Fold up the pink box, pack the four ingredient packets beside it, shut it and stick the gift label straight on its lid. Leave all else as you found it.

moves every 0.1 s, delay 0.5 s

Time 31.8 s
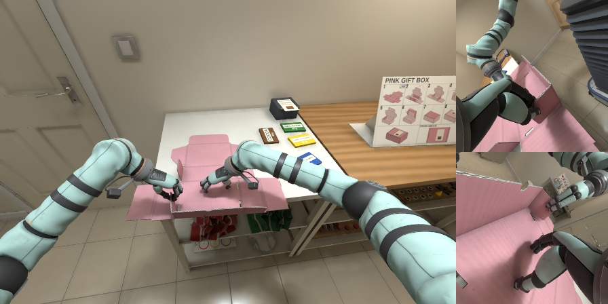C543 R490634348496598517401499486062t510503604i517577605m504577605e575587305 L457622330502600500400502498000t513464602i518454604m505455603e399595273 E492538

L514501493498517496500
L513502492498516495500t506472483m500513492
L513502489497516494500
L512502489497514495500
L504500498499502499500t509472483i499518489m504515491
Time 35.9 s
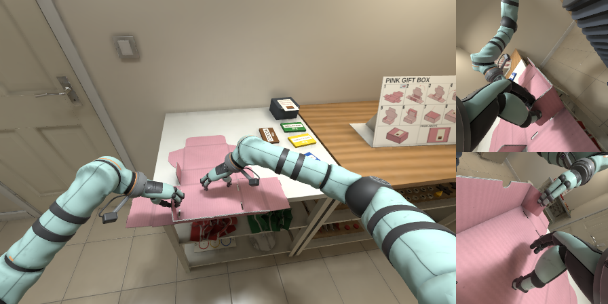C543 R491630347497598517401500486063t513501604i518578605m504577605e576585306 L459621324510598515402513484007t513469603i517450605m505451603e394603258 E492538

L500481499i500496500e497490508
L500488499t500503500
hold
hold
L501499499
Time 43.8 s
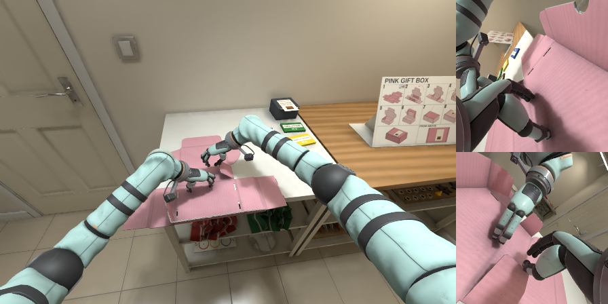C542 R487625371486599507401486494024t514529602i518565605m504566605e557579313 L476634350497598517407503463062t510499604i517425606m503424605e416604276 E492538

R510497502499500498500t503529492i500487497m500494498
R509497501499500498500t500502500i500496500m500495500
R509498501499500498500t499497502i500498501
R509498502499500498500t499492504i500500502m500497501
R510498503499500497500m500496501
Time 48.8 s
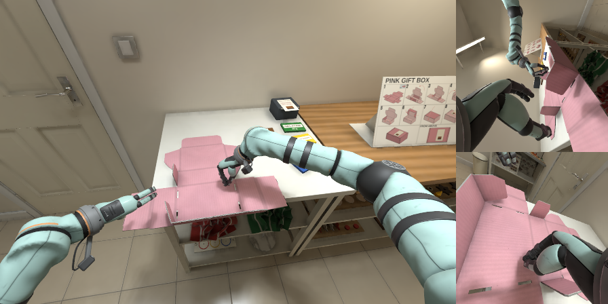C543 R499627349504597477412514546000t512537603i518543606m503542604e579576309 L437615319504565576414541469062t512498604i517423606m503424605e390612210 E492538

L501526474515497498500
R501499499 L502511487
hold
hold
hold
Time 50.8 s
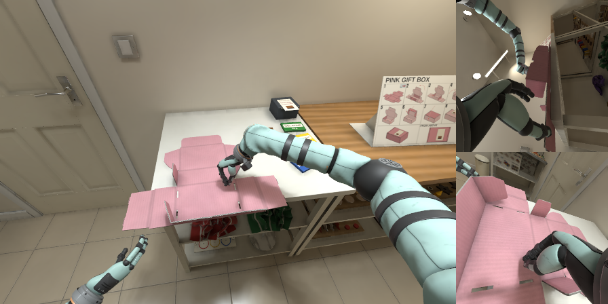C543 R499627349505596472412518545000t512536603i518543606m503542604e577575310 L435635300501534594419556480061t512498604i518424605m503424605e422619184 E492538

R499485500t500490501i501509501m500509501 L499471520487505504500e426461546
R501484499t501494500i500509501m500505500 L501470521487505504500e460478544
R503484499501499501500t501494500i500511500m500506500 L503469523484505505500
R503484501502499503500t501498500i500508500m500502500 L506470524483505506500i500499500
R503486503502498504500t501494500i499508498m500507500 L509474523483505505500
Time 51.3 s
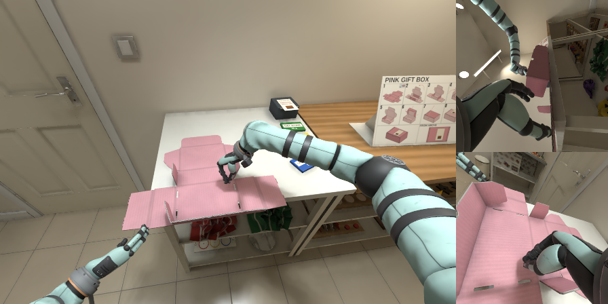C543 R499623349505596472412518545000t511534604i518543606m503544605e578572311 L435628307504550587415547476061t512498604i518424605m503424605e394610195 E492538

R503488506503497505500t500498500i499502498m500503500 L514480522482506505500
R504491508504496506500t500493500i499505498m500507500 L520485520482506505500
R506493509505495508500t500497500i500503499m500503500 L526488518483505506500t500501500m500499500
R507494509505494509500t500493500i500507500m500507500 L532491516483506506500
R507495511506494510500i500504500m500504500 L535494516483506505500e518485561
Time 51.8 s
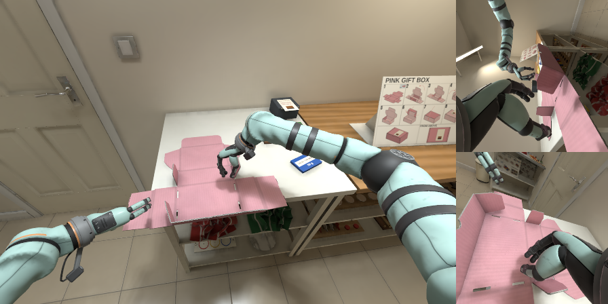C543 R500615350502597474411514544016t513525604i518554607m503553605e580569311 L437614319505573568409531474062t512498604i518424605m503424605e378600222 E492538

R507497512507493511500t500493500i500507500m500507500 L536495516483506505500e525486558
R507498513507493512500i500504500m500504500 L537500517483504505500i500499500
R507498513507493512500t500494500i500506500m500506500 L538508521485501504500
R507498513507493511500 L535520524489496501500
R506498512507493511500t500494500i500506500m500506500 L527531526495489499500
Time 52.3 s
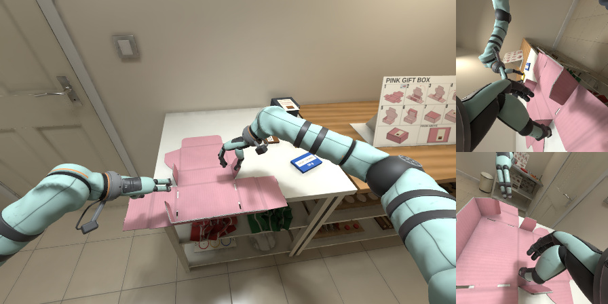C543 R502612356490598483406496535030t512518604i517561605m503561605e583573308 L451610329502592540404512477063t512499604i518424605m503423605e380589256 E492538

R506498512508493511500m500504500 L518539525500486498500
R506498513508493511500t500494500i500506500m500506500 L511545522502489497500
R506500513507493511500i500503500m500503500 L506539515502493498500
R506503513507493511500t500494500i500505500m500505500 L501525506
R504514511506494509500t500497500i500503500 L499512500
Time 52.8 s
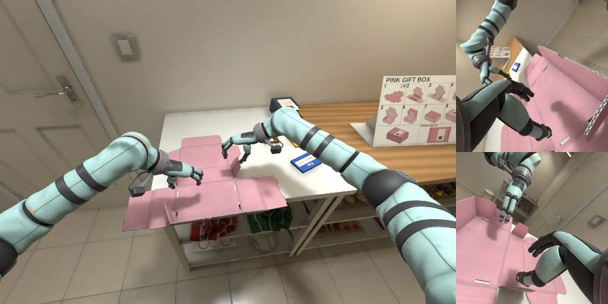C543 R505611363470595493406472520045t512511604i518568605m503568605e582580305 L470619340496599516404501471063t512499604i518423605m503423605e398588277 E492538

R502533507504497506500t500496500i500504500m501504500
R492531503502499501500
R477508498501500495500 L497507501t503498501i500500501
R468494496500500489500m500501500 Lt504498501
R466495495500500484500e488485510 Li499500501
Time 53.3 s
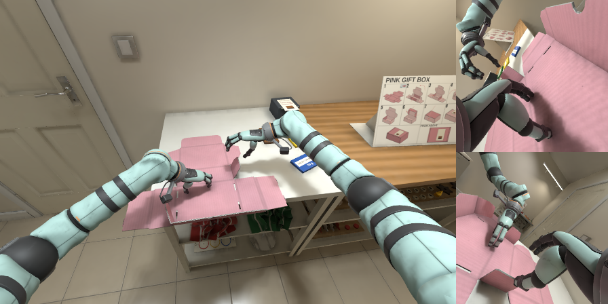C543 R508614372451587499413451502059t512504604i518575605m503575605e574585306 L473634348496598517408503461065t511500604i518423605m503423605e406595278 E492538

R467502495500500483500e483483510 Lt504497501
R467509495500500483500
R469516495500500486500
R474524496500500492500t501501501 Lt505497501
R483521497501500496500 Lt505496501
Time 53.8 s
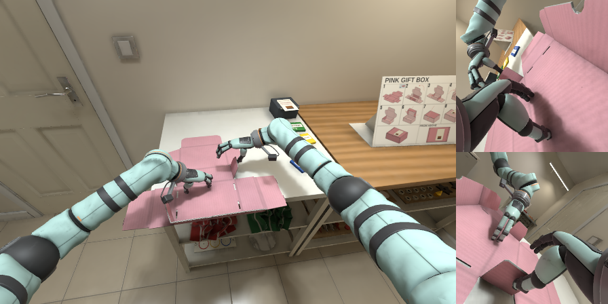C542 R496621371462593500407462500064t512501604i518577605m504578605e565584309 L473634348495598517408503461065t511500604i518423606m503423605e407595278 E492538

R493509499 Li499500499
Lt502494501i500501500m500501500
R500500499 Lt502488500i500506500m500504500
R502498499501500500500t500499500i500498500 Lt502482500i500510501m500506500
R506494500503498499500t501510501i500491501m500496500 Lt502484500i500508501m500504500
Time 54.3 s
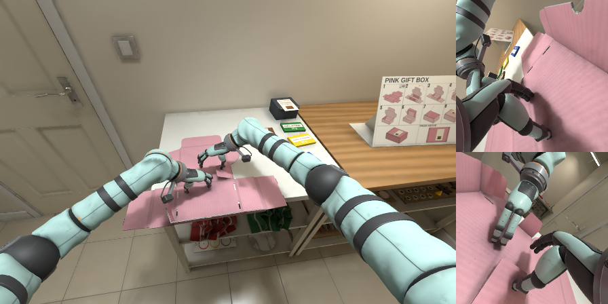C542 R483631369482598500402482500064t512500604i518577605m504578605e551581311 L474634348495598517408502461065t512500605i518422606m503423605e407595279 E492538

R509490500505497499500t501521499i500484500m500492500 Lt502488500i500506500m500501500
R511489501505497498500t502535495i500477498m500487499 Lt501492500i501503500m500498500
R511491501503498498500t502531493i500480496m500488498 Lt501494501i501501500
R510493501500499498500t499490500i500507500m500499500 Lt501496501i501500500m500497500
R510494502499499497500i500513502m500502501 Lt501496501i501499500
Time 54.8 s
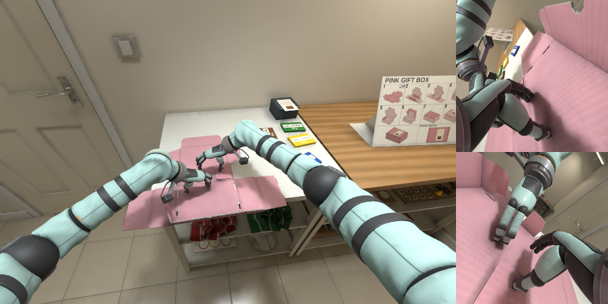C542 R484630369484599503401484498062t513502605i518575605m504577605e553581311 L473634348495598517408502460059t512498604i517425606m503428605e407595279 E492538

R509494502498500497500t498477503 Lt501497500i501498500m500498500
R509495502498500497500t500494500i500502500m500498500 Lt501497500i501497500
R510496502499500497500t500501500m500497500 Lt501498500m500499500
R510497501499500497500t500505500i500495500m500495500
R510498501498500497500t501512499i500494500m500498500
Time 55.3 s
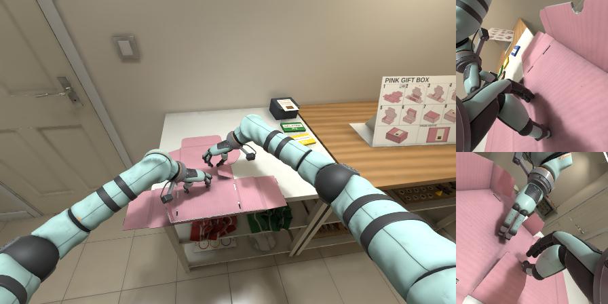C542 R489626370488599506401488494034t513519604i518563605m504567605e559580312 L473634348495598517408502460061t511499604i517427606m503425605e407595278 E492538

R510498502498500497500t502522496i500488498m500495499
R510498502499500498500t500503500i500497500m500496500 Li501496500
R508499501499500498500t500509498i500492498m500494499 Lt501498501
R504499501t499492502i500504501m500499501
hold
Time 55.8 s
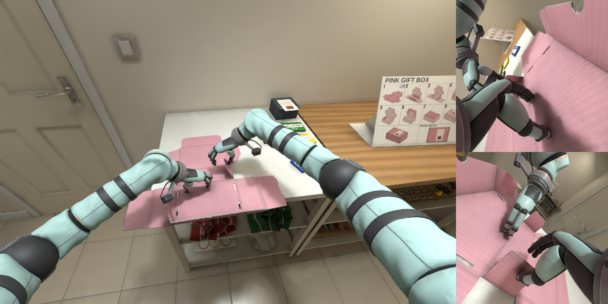C542 R495624370493600503400494495036t513515604i518563605m504564605e561577313 L473634348496598517408503460061t512499604i517427606m503424605e407595278 E492538

Ri500505501 Lt501498500m500499500
hold
hold
Rt500499500
R499500501
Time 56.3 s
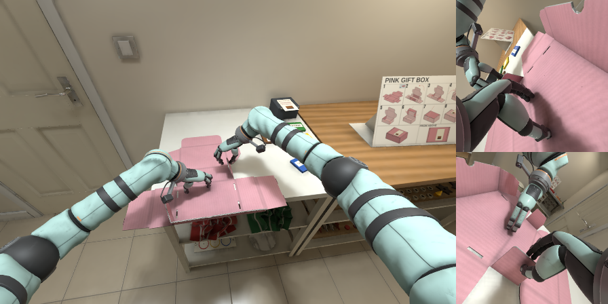C542 R498624371496600502400496495024t513522604i518558605m504560605e561576313 L473634348495598517408503460063t511500604i517425606m503424605e407595278 E492538

hold
R499499500
hold
hold
R502500501t500503500i500498500m500497500 L498508500
R504500502500499499500t500506499i500497500m500498500 L498509500
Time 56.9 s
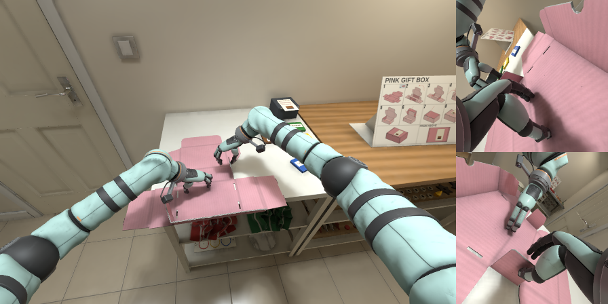C542 R498624371496600502400496495029t513519605i518560605m504560605e560576313 L473634348496598517408503460063t511500604i517425606m503423605e407595278 E492538

R505500502499499498500t502519495i500489498m500494498
R505500502t500502500i500499500m500498500
R505500502499499499500t500502501i500496500m500495500
R506500502499499499500t499497502i500498501
R505499502499499498500t500501501m500495500
R505499502t500504500i500496500m500495500
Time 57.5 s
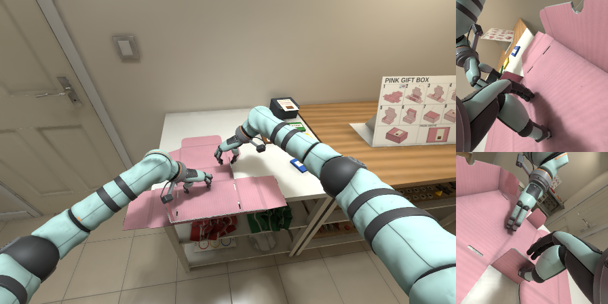C542 R499624372497600502400497494024t513522604i518558605m504558605e560576313 L473634349496598517408503460063t511500604i517425606m503423605e407595279 E492538

R502499501500499499500t500505498i500497499m500498499
R501500501t501518494i499489496m500494498
Rt500503499i500498499m500499499
Rt501511497i500493498m500496499
Rt503520490i500486494m500492497
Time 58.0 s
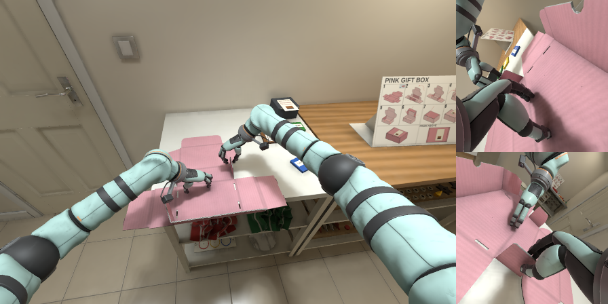C542 R502624373500600500400500493013t513527605i518552605m504552605e559574314 L473634349496598517408503460063t511500604i517425606m503423605e407595279 E492538

R500498499t505531480i499479488m500488494
R501494494498500500500i498480489
R502490487496500500500t505530481i496480489m501488494
R503488484496500499500i498479488
R503490484496500499500
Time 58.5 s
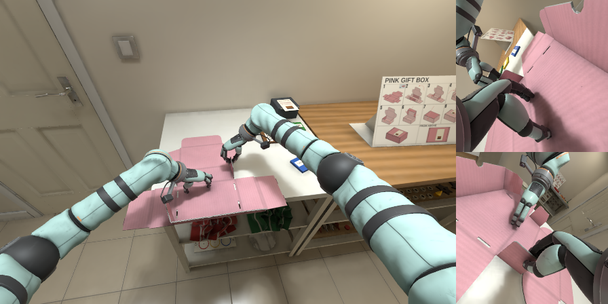C542 R503624373500600500400500492000t513535603i518547604m504548604e558574314 L473634349496598517408503460063t511500604i517425606m503423605e407595279 E492538

R501493489
R500495495498500500500
hold
hold
R498494491498502500500
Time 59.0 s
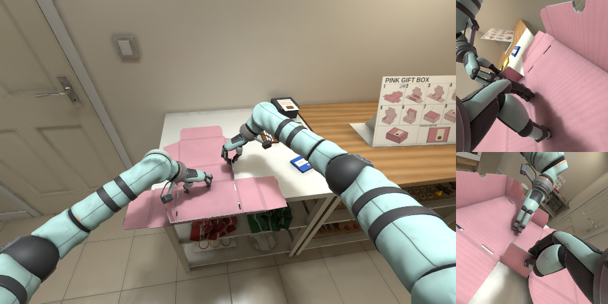C543 R504621367501600496400501492000t512537602i518546604m503547604e566575313 L474634348496598517408503461064t512500604i519424606m503423605e407595278 E492538

R499492481496505499500e518497497
R498495478495510498500
R495498479495513498500 L497510500
R493501482496515498500t506530480i499478487m500491496
R492502487496516498500
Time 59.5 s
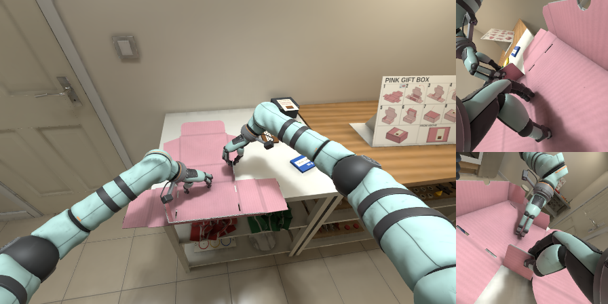C543 R504620365501600494400501492000t512537602i517546604m504546604e568575312 L474634348496599517408503461064t512500604i519424606m503423605e407595278 E492538

R491505490497516498500
R491506492497516498500
R492507493497516498500
R493509493497515497500
R494511493498511497500
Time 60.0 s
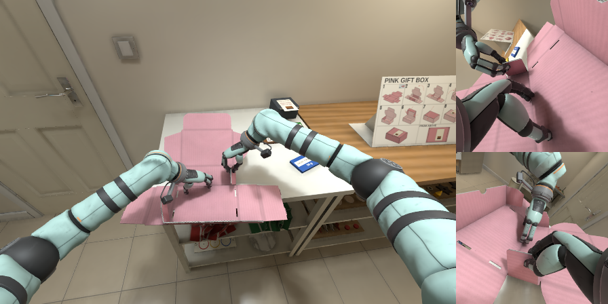C542 R503620355503599487401505515000t512537602i517546604m503546603e578575310 L473634348496598517408503461066t511502604i518423606m505424604e406596278 E492538

R496513494498507498500t506527482i499475485
R498515497496504499500
R499516500495501499500 L496506502
R500514502496500499500 L496488499
R501512501t501528481i499478488m501493496 L497467494501498499500
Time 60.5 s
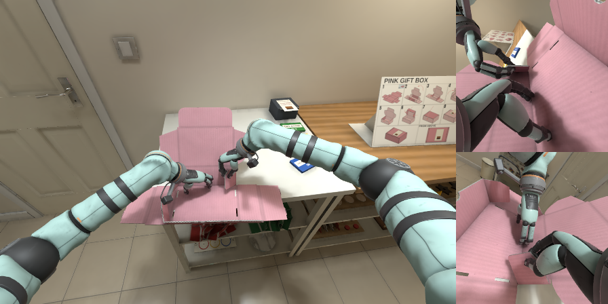C542 R499622352503598483410510543000t513538601i517548604m502546604e579574310 L474634349497598518408504461065t510502604i518423606m506424603e406596279 E492538

L493456485506498498500t502500501e478493491
L485457476511498497500
L478463473515498496500t501501500
L472471474517498496500t500501500i500499500
L465483476517497497500t500494500i499503500m500502500
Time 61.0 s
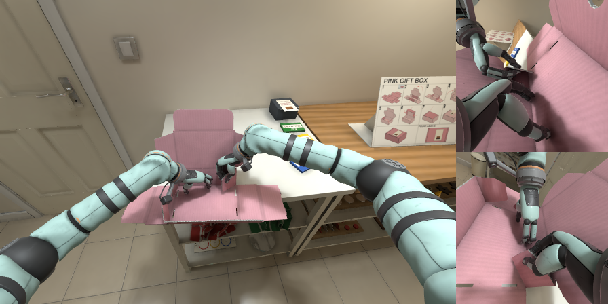C542 R498625350502598478412512546000t518538602i517547604m503542602e579575310 L473630347496598518408504461063t512498604i518423606m504423605e404593279 E492538

L459493477518497497500t500499500i500501500m500501501
L457499478518498497500t500493500i500504500m500503500e473509436
L456502478518498497500t500502500i500499500m500500501e478506433
L460507477518497497500m500499500
L467512476518497498500m500499500
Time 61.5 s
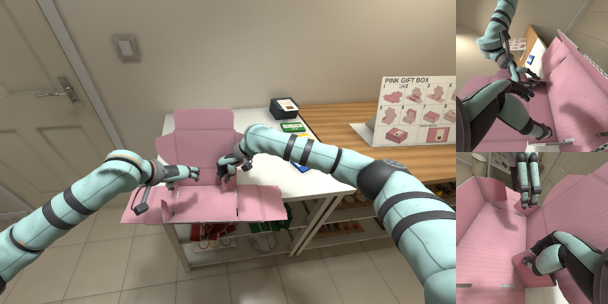C542 R498625350502598478412512546000t518538601i517547604m503542602e579575310 L463611335500591541410519460064t513499605i518423606m503423605e386594261 E492538

L476519473518497498500
L484526471519497498500t500502500i500499500
L492532468519497497500t500494500i500503500m500502500
L497537467518497497500t500499500i500501500m500501500
L499539466518497498500t500491500i500505500m500503500
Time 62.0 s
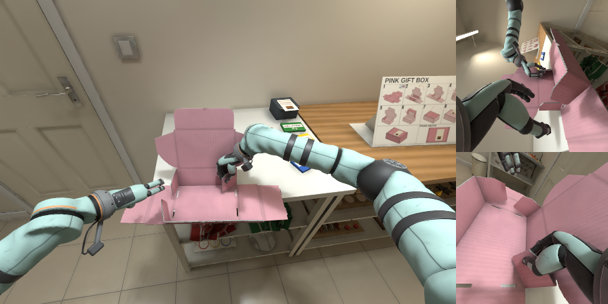C542 R499625350502598479412512546000t518538601i517547604m502542602e579575310 L441611324503573569414537465061t513497605i518424606m503424606e376597226 E492538

L500536468517497498500t500502500i500499500m500499500
L501522480511499499500m500499500
hold
L500500501500500500500
hold
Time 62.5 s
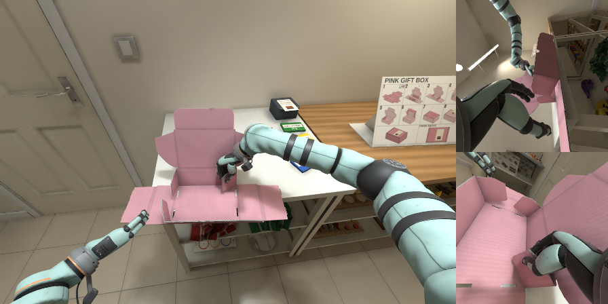C542 R499625350502598479412512546000t518538601i517547604m502542602e579575310 L435627308502546589418552475058t513495605i518425606m503425605e381600201 E492538

hold
hold
L500499501
L500499502
hold
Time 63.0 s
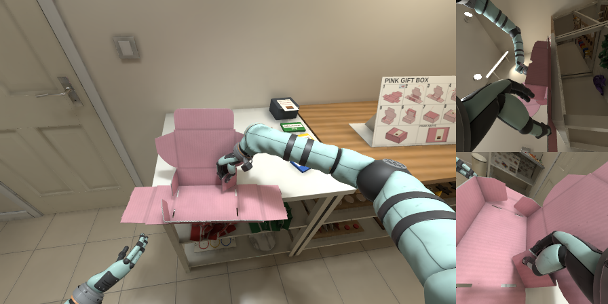C542 R499625350502598479412512546000t518538601i517547604m502542602e579575310 L435635301501534594419556481060t513497605i518424606m503424605e384601198 E492538

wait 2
L501487510492502502500t500502500i500499500
L503474519485505504500t500493500i500505500m500503500
L504469522483507504500t500500499i500501500m500502500
L504469522482507504500t500498500i500503500m500504500
L504469522482507505500t500499500i500501500m500502500
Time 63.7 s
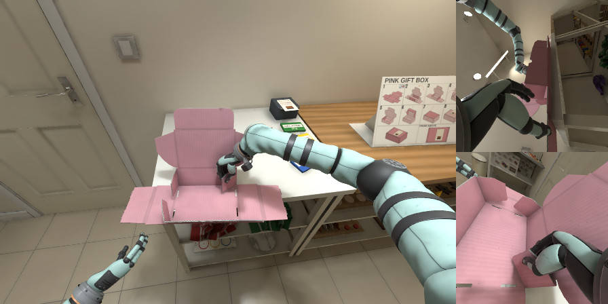C542 R499625350502598479412512546000t518538601i517547604m502542602e579575310 L435635302501534594419556481060t513497605i518424606m503424605e384601198 E492538

L504470522483507505500t501487499i500509499m500505499e478466547
L504470522483506505500t500497500i500503500m500502500e481459550
L505470522482506505500t500491499i500506499m500505499e485452553
L504471523482506505500t499503500i500499500m500501500e492452552
L505473523483507504500t500501500i500501500m500502500e499463546
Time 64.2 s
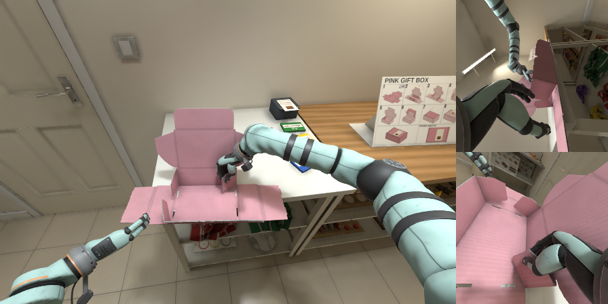C542 R499625350502598479412512546000t518538601i517547604m502542602e579575310 L437621312507561579413542475055t513495605i518427606m503427605e372590214 E492538

L508477524483507504500
L511483525482507504500t500499500i500502500m500502500
L515490525482507504500t500494500i500504500
L518497526483506505500t500498500i500502500m500502500
L520503527483506505500t500493499i500504500m500502500
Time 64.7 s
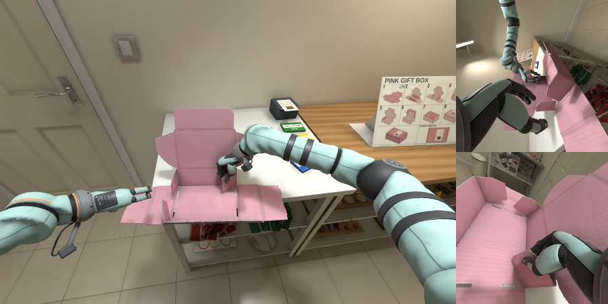C542 R499625350502598479412512546000t518538601i517547604m502542602e579575310 L439607323508584554406525475044t513488604i518432605m503431605e366568241 E492538

L521508527483506505500t501484497i500511498m500506499
L522514526483506505500t500499500i500502500m500503500
L520520524485505504500t500492499i500506499m500504500
L513532515491503503500t499505501i500498501m500500501
L505541505t500498500i500502500m500501500
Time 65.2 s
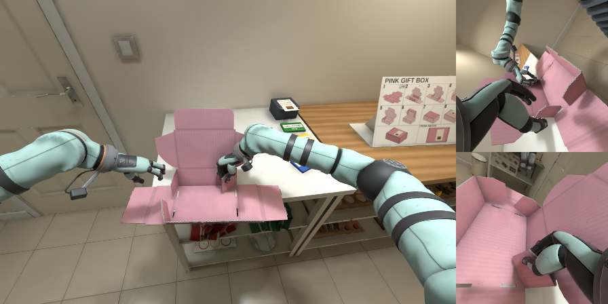C542 R499625350502598479412512546000t518538601i517547604m502542602e579575310 L447604336505597522402509481038t513485604i518435605m503434605e377565268 E492538

L500528500t500504501i500498501m500502501
L499509500m500502500
hold
L500500500500500500500t500498500i500503500m500503500
Lt500495500i500506500m500505500
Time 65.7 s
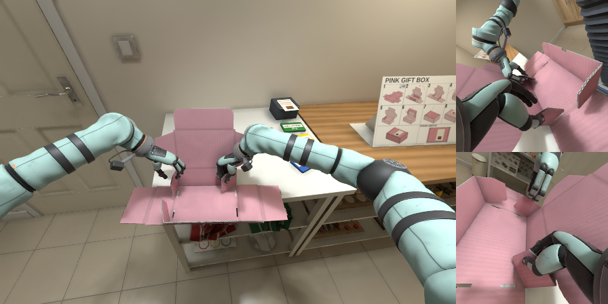C543 R498625350502598478412512546000t518538601i517547604m503542602e579575309 L455618345500600499401500489027t513479604i518441605m504438605e394571283 E492538

hold
Lt500496500i500506500m500505500
Lt500496500i500506500m500505500
Li500506500m500505500
Lt500496500i500506500m500505500
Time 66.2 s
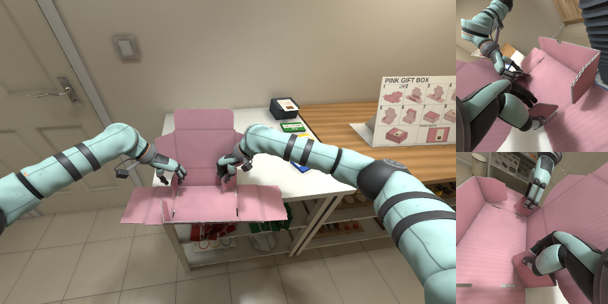C542 R498625350502598478412512546000t518538601i517547604m502542602e579575310 L454621345500600500401500488024t513479604i518443606m504442605e394572283 E492538

Lt500496500i500506500m500505500
Lt500496500i500506500m500505500
Lt500496500i500506500m500505500
Lt500496500m500505500
Lt500495500m500505500
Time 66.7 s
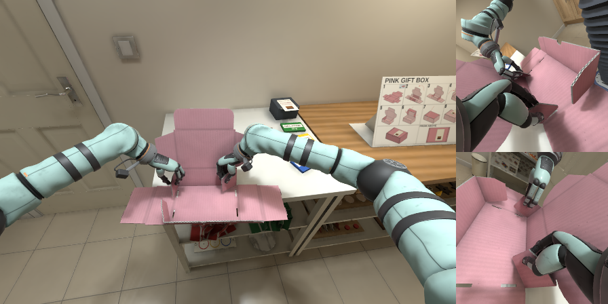C542 R498625350502598479412512546000t518538601i517547604m502542602e579575310 L454621345500600500401500488011t513473604i518451606m504449605e394572283 E492538

Lt501486494i499510496m500504497
Lt504471485i498518491m500508494
R502510499 Lt506462475i497525485m501512491
R502507499 Lm501512493
R502505499 Li497525484m502513493
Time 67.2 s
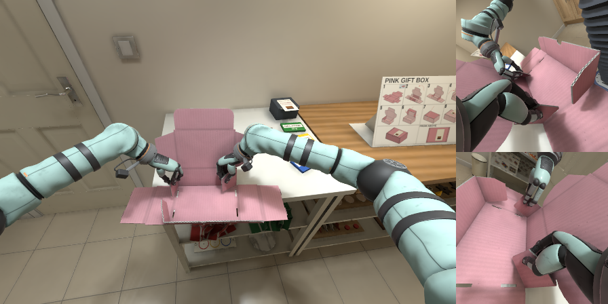C542 R498625350502598479412512546000t518538601i517547604m502542602e579575310 L454621345500600500401500488001t513470605i518458605m503455606e394572283 E492538

R502505499 L501501497500498500500
R502505499500500499500 L501503494500496500500t507464477i497526484
R502506499501500499500 L501504492500495500500
R502507500501500499500 L501506491500495500500
L501508491499495500500
R502507502500501499500 L501509491499495500500
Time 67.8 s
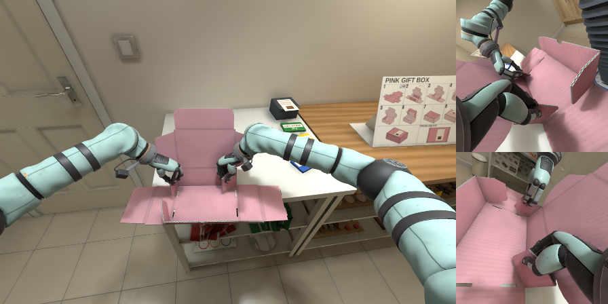C543 R499625349503597478412513546000t518538601i517547604m502543602e579574309 L455621345500600500401500488000t512467604i518459605m503456605e394572282 E492538

R502508503500501499500 L500511491499495501500
R502508503 L500512492499495501500
R502509503 L500510494
R501511503
R501512503496502498500
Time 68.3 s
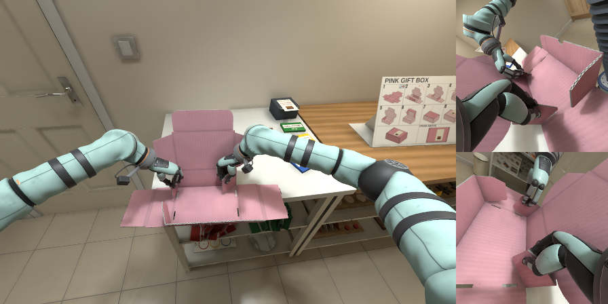C542 R499625349503598481411511545000t517538602i517547604m503543602e580575310 L455622342501600501402501479000t511467604i517459605m503456605e390573280 E492538

R501514503495502498500
R501514503495502498500 L499508498
hold
hold
R501513502496504497500 L499508498
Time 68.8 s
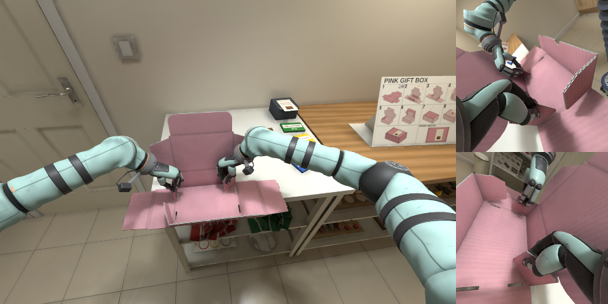C542 R499625350502599483411509544000t516536602i517546604m503543603e580576310 L455623341500600501404500473000t510467603i517459605m503456605e389573279 E492538

R501513500495505497500 L500508497499502500500
R501512499495505498500 L501508497499503500500
R501511498496506498500 L501508497498503500500
R501511498496506498500 L501508497498503501500
R501510497495506498500 L501507497499503501500
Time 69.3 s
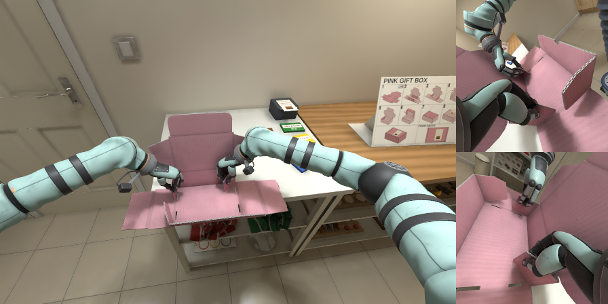C542 R499626350502598483411509544000t516536602i517545604m503543603e580576310 L455624341500600501404500473000t509467603i517459605m503456605e389574279 E492538

R501511499 L501506498499502500500
R500511501495503498500 L500504498
R500512501494502498500 L499502499
R500514501 Lt505472485i498521488m501508495
L500502499t502490497i499507497m501503499
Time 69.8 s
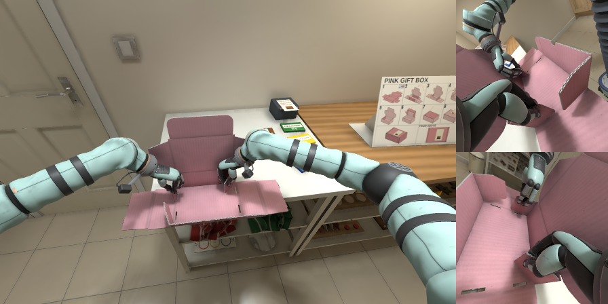C542 R499626348502598483413510549000t513536602i517545603m503544603e582576309 L456624339500600501403500477000t510467604i517459605m503457604e389574279 E492538

Lt500501500i500499500m500499500
Lt501501500i500499500
R500513501495502498500 Lt501502499i500499500m500498499
Lt501502500i500498500m500498500
Lt501505500i500493500m500494500
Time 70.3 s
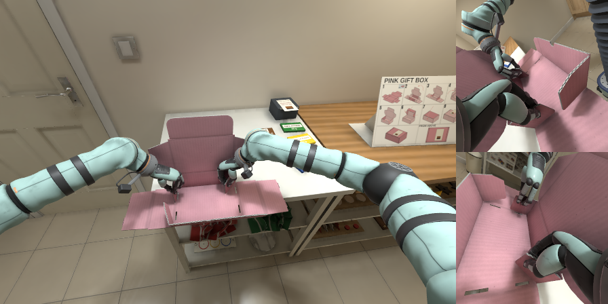C542 R499627347502598481414511550000t513535602i517544603m503544603e581576309 L456624339500600501402500478000t510467604i517459605m502456604e389574279 E492538

Lt502509501i500486500m500491501
Lt502507501i500489500
Lt502503501
Lt501500500
Lm501499500
